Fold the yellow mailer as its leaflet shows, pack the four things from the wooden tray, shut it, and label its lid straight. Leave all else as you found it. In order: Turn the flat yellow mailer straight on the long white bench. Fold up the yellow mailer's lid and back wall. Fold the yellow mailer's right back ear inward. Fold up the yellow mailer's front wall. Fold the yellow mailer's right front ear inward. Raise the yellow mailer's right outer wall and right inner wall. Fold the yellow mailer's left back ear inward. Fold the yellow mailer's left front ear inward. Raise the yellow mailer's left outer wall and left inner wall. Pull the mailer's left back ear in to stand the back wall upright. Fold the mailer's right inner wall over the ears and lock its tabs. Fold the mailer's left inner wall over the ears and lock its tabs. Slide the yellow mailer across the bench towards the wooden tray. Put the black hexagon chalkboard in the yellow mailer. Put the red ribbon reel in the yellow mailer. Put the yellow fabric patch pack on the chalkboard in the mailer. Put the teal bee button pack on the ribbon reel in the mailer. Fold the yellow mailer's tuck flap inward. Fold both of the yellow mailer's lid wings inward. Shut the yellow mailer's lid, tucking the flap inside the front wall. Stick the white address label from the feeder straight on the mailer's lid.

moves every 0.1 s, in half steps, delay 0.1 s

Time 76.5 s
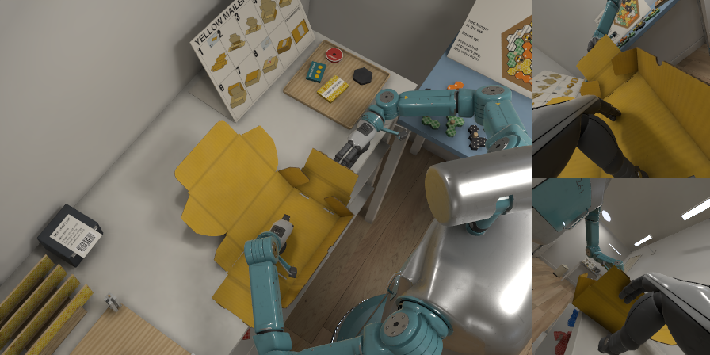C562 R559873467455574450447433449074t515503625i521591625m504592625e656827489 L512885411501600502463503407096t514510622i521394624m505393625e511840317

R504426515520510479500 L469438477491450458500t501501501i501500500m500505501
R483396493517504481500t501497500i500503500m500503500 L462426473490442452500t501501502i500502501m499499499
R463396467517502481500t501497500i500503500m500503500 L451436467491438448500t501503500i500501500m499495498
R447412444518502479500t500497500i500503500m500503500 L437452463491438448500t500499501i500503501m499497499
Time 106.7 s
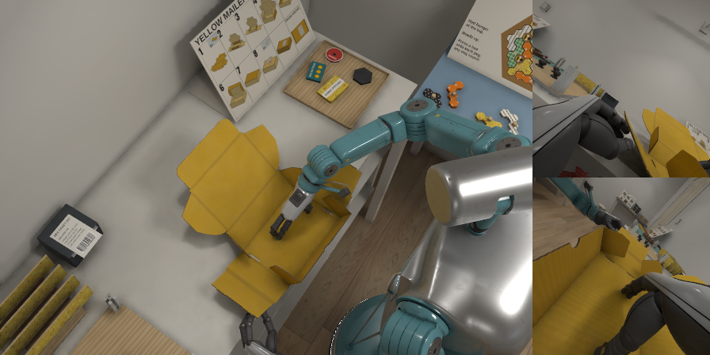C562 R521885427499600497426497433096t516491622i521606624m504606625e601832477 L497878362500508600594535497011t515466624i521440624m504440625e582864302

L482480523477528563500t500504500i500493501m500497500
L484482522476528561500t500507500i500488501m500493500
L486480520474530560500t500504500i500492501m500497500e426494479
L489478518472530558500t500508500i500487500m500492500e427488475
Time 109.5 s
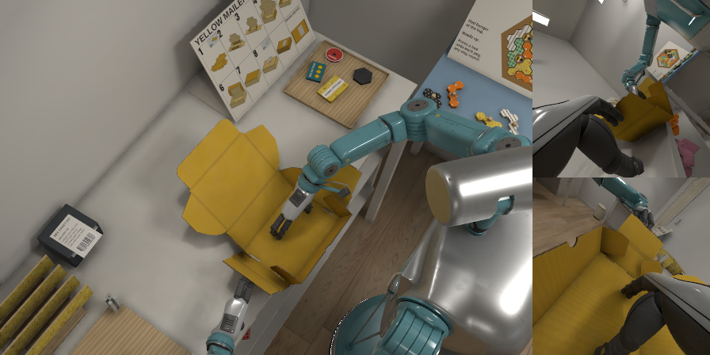C562 R521885427499600497426497433096t516492622i521606624m504606625e601832477 L487869366516580558477560423071t515496624i521410626m504410625e534850292

L491398529477530518500t501486500i500507500m500504500
L496406562477538518500t500496500i500505500m500505500
L495432590474540520500t500492500i500507500m500504500
L493466612476538520500t501481497i499514499m500508499
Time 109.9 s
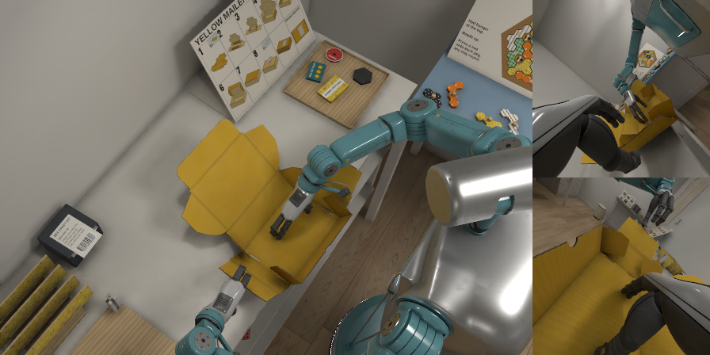C562 R521885427499600498426497433096t516491622i521606624m504606625e601832477 L485850372513592538451539422056t515487624i521417625m504415625e514837301

L491492624477536518500t500498500i500504500m500504500
L493508627477536518500m500505500
L494520619478536521500t499508501i500497500
L495550586485522514500i500499500
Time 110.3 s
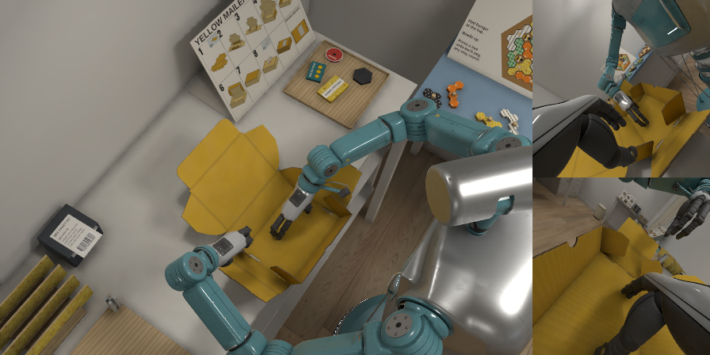C562 R521885427499600497426497433096t516491622i521606624m504606625e601832477 L483849397507598518427518434046t515482624i521422625m504421625e503828330

L496578550495508505500
L497580520
Rm502488503 L499564508
L498538502
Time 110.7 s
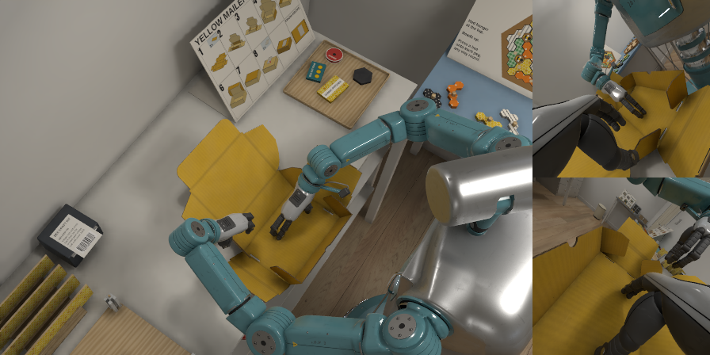C562 R521885427499600497426497433096t516491622i521606624m504606625e601832477 L483862406505599513422512439047t515484624i521422625m504422625e505830337

hold
Rm502489504
hold
hold
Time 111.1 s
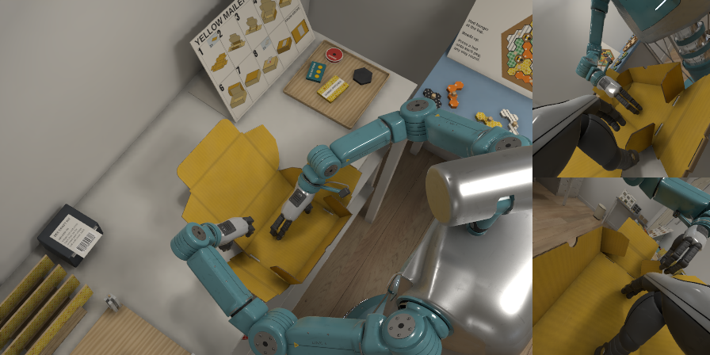C562 R521885427499600497426497433096t516492622i521606624m504606625e602832477 L483866406504599513422512438047t515484624i521422625m504422625e506831337

L498502502
hold
hold
Rm502488503
hold
Rt499501500m502488502
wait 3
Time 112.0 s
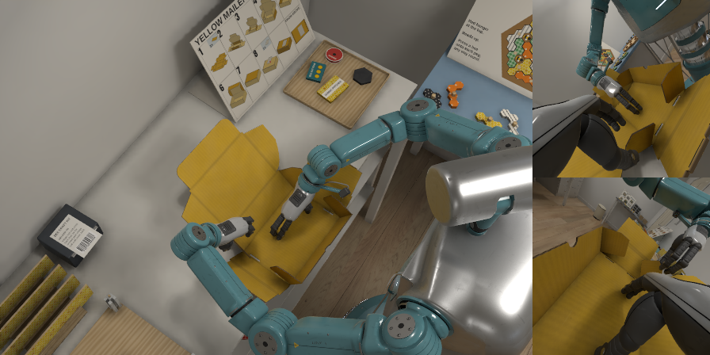C562 R521885427499600497426497433096t516491622i521606624m504606625e601832477 L483866406504599513422512438047t515484624i521422625m504422625e506831337

hold
hold
hold
hold
Rm502489503
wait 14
Rt500501500
hold
hold
Rm503489504
hold
hold
Rm502489503
hold
hold
hold
hold
hold
hold
Rm502489502
hold
hold
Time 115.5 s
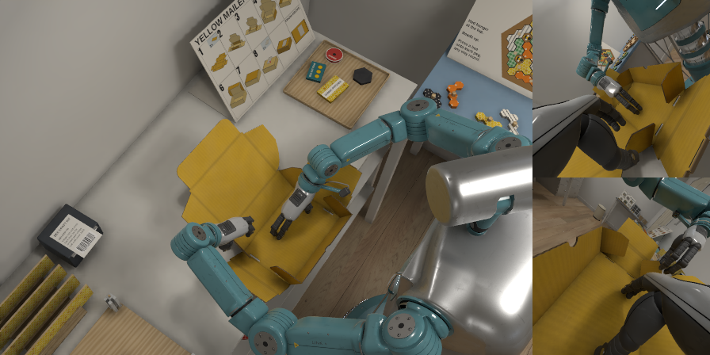C562 R521885427498600497426497433096t516492622i521606624m504606625e602832477 L483866406504599513422512438047t515484624i521422625m504422625e506831337

hold
Rm501489503
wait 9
Rm502489503
hold
L498504502t500497500i500502500m500502500
L498518502t500496500i500505500m500504500
L498534502t500495500
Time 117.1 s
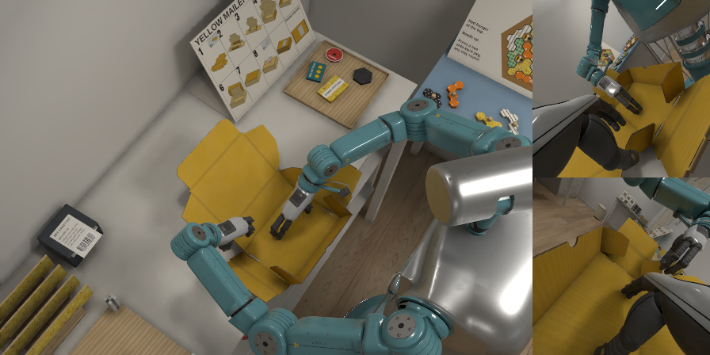C562 R521885427499600497426497433096t516491622i521606624m504606625e601832477 L483866406504599514422512438045t515483624i521423625m504423625e506831337

L500538500t500496500i500505500m500504500
L500532500t500496500i500504500m500504500
L498520502t500497500i500504500m500504500
L498510502t500497500i500504500m500504500
